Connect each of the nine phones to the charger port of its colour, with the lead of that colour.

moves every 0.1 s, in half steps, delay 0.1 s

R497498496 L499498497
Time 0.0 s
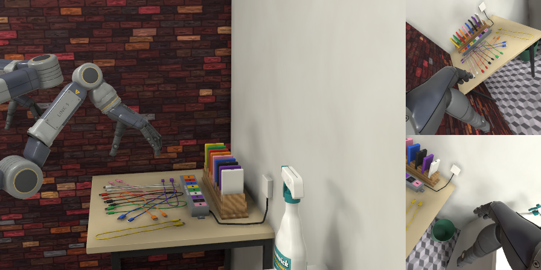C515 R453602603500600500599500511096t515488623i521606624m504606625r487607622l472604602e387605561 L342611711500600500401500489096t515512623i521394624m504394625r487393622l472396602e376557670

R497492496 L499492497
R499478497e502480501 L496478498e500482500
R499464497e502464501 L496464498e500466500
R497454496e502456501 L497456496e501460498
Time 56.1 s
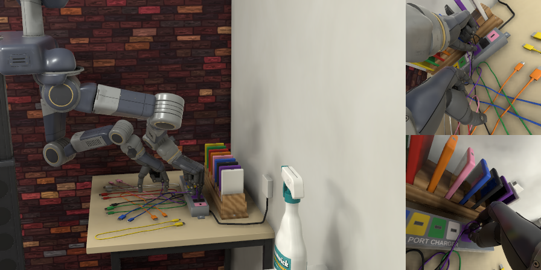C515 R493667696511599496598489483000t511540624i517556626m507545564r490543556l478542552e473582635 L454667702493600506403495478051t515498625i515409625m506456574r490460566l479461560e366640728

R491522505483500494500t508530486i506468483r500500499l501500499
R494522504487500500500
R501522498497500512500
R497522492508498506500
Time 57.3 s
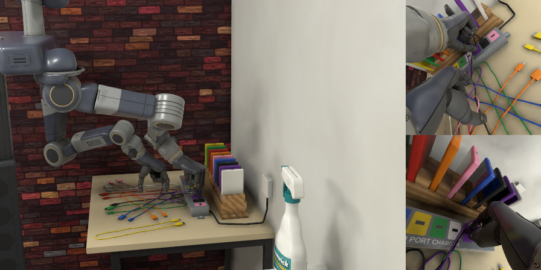C515 R493668696510599493598489484000t510541624i516555626m507545563r490543556l478542551e472583636 L455667702493600506403495478051t515498625i515409625m506456574r490460566l479461560e366640728

hold
Ri506469484 Lt500499500i500504497
Rt507521491i504478489m500500502r500499502l500499501 Lt501494495i501513483
Rt506503498i501495497m500499507r500499504l501498505 Lt501490488i501512483
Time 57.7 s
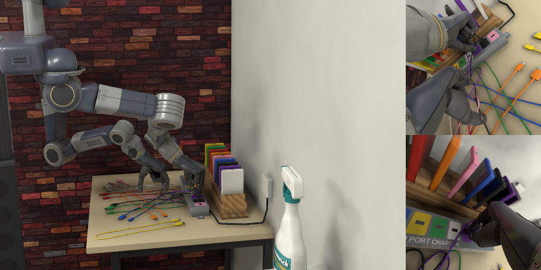C515 R493668696510599493598489484000t510540624i516555626m507545563r490543556l478542551e473582636 L454667702493600506403495478049t515497625i515412624m506456574r490460566l479461560e366640728

R497490496t505491500i499507499r500498508l500499506 Lt501488483i501509487
R496476498t505489500i498509499m500499509r500499505l501498507 Lt500491486i501509496
R498460499t504489500i498509499 Lt500489492i501510499
R498446499t501494500i499507500r500500502 Lt501490497i501505500
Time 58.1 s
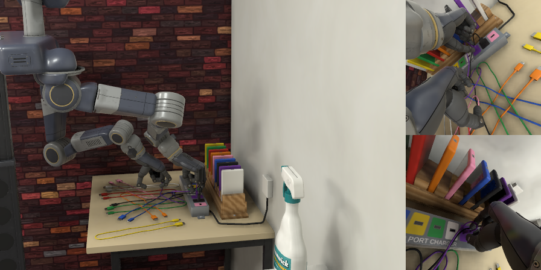C515 R492664696509599493598490484006t515532624i515562625m507543572r490541563l479539558e473581636 L454667702493600506403495478027t516483608i516427608m506456574r490460566l479461560e366640728

R497436501499500502500t500499500i500502500l500500501e508460493 L499500502500498500500t501495499i501504500
R487442514497496510500i500499501r500500502 L500500513501488498500i500502500
R472454531495490520500r500500502 L500500529499474497500
R448464553491480533500 L492510545496458494500t500498500
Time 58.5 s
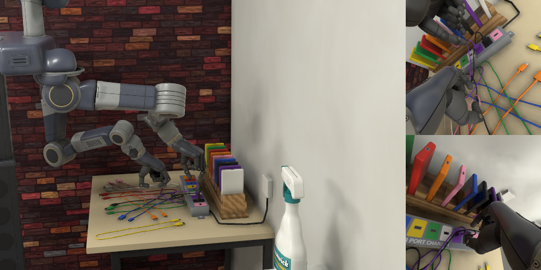C515 R490652698505600492599494486010t515529624i515565625m507543574r490541565l478539559e474574634 L455667704494600506404496472017t517477606i517433608m507456574r490460566l479461560e366640728

R431468571489472546500r500499501e494492539 L480522557494446490500
R420466579491468551500e491490551 L458524555494440490500i501503499r500500499l500500499
R424462576496468551500 L440518551494440488500t500498500i500501500l500501500
R439466557497472543500 L423510541497440488500i500502499
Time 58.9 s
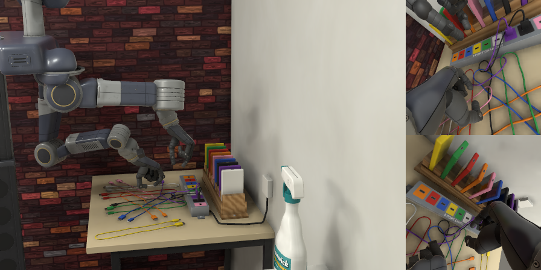C515 R475645713474595483596527506010t515529624i515564626m507543574r490540566l479539559e473571642 L449671715499600499423499436014t517474606i518434607m507456574r490460566l479461559e359640726

R459474536499480535500 L413504529500440491500i499499500
R479486516499490520500 L405500519503440495500
L402496511506438496500l500499500e451486481
L403494504507438499500
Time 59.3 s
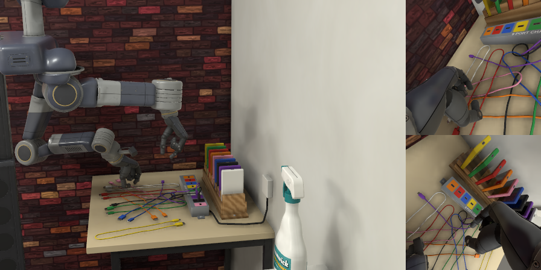C515 R466640720457588477587547517010t515529624i515564626m507543574r490540566l479539559e471572648 L430672721506600500459503409013t517473606i517434607m507456574r490460566l479462560e343638721

L403494498507438503500
R501500498500500500500 L405496495506438505500r500500501e487494481
L414500494505440507500e485490457
R498498499 L437508492503454508500e487488447
